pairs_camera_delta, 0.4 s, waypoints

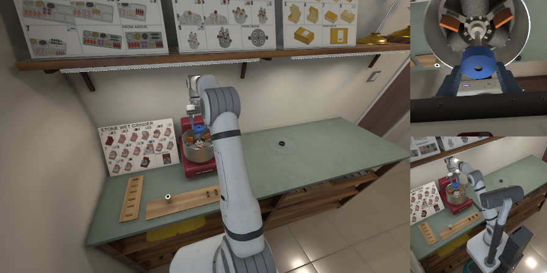R -33 -54 758, 9 95 30, 97 -15 19, 56. Base. Camera 731, 0 -78 -63

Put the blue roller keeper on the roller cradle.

position x=+0 y=+17 z=+13 grip=-10 | base forward=+1 left=+0 turn_left=+0.0
